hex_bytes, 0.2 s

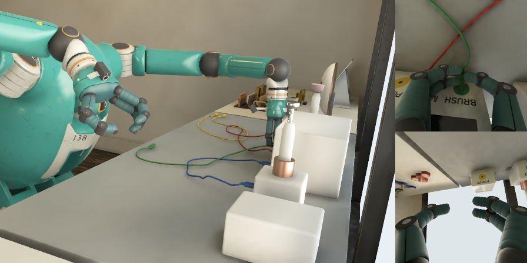R -111 186 684, 63 57 -53, 64 -1 76, 37, tips 0 -28 129, 12 27 130, -12 27 130. L 265 333 1164, 7 99 -11, 38 7 92, 4, tips 0 13 131, 12 -6 132, -12 -9 132. Base. Camera 1189, 2 25 97, 100 -8 0

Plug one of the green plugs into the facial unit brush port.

800800800800800800B5A8008008008008008008008008007F2800804800800800FFF8007F17F480080E7F68008197FE800800800
